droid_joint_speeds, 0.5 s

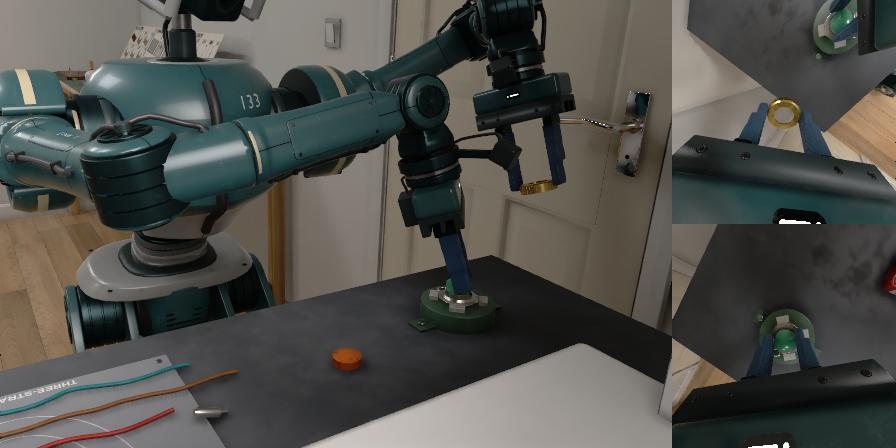R joints 92 -10 -79 77 -103 86 39, 437 186 53, 23 24 -94, 73 -69 0, 29. L joints -20 119 41 117 106 -82 152, 417 320 152, 32 8 -94, -89 -30 -33, 45. Torso joints 250. Base. Camera 910 -293 336, -80 51 -32, 53 85 3

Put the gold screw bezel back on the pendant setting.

[-0.02, 0.01, -0.02, 0.01, -0.02, -0.02, 0.00, 0.78, 0.00, 0.00, 0.00, 0.00, 0.00, 0.00, 0.00, 0.65, 0.000, 0.000, 0.000, 0.000]
